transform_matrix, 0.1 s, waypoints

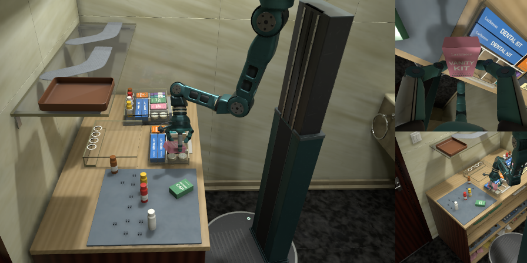R 346 -149 114, -3 -10 -99, -17 -98 10, 54, tips 0 -37 152, 34 19 153, -26 15 151. Base. Camera 592 1033 1014, -22 -79 -57, -97 24 4
matrix: 0.986 -0.167 -0.026 0.346 -0.169 -0.981 -0.098 -0.149 -0.010 0.101 -0.995 0.114; gripper: 0.054; thumb: 0.000 -0.037 0.152; index: 0.034 0.019 0.153; middle: -0.026 0.015 0.151
base: 0.000 0.000 0.000

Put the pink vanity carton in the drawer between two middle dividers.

matrix: 0.754 -0.553 -0.355 0.328 -0.588 -0.809 0.010 -0.222 -0.292 0.201 -0.935 0.104; gripper: 0.039; thumb: 0.000 -0.031 0.151; index: 0.026 0.015 0.151; middle: -0.027 0.015 0.151
base: 0.000 0.000 -0.001
